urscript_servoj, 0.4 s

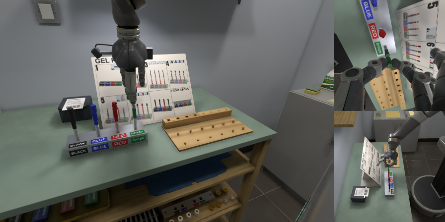R joints -10 38 -16 102 1 41 9, 646 -41 178, 12 -6 -99, 85 -50 14, 6, tips 0 -16 176, 30 94 176, 0 13 180, -30 95 176. Torso joints 867. Camera 169 194 389, 69 -56 -46, -62 -79 3
servoj([-0.1692, 0.6566, -0.2773, 1.7773, 0.0198, 0.7079, 0.1495])
rq_move(245)
set_thumb([0.000, -0.016, 0.176])
set_index([0.030, 0.094, 0.176])
set_middle([0.000, 0.013, 0.180])
set_ring([-0.030, 0.095, 0.176])
set_torso([0.867])

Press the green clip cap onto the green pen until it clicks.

servoj([-0.1606, 0.6821, -0.2662, 1.7884, 0.0430, 0.6538, 0.1575])
rq_move(255)
set_thumb([0.000, 0.016, 0.159])
set_middle([0.000, -0.036, 0.146])
set_ring([-0.030, 0.094, 0.176])
